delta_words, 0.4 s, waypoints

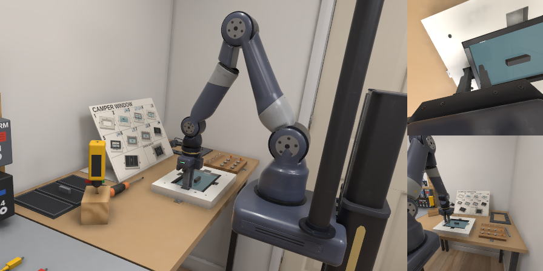R -9 448 980, 0 100 0, 39 0 92, 20. Base. Camera 481, 3 25 97, 99 -11 0

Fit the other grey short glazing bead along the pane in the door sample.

R up 13 tipleft 1 open 1 B500500500
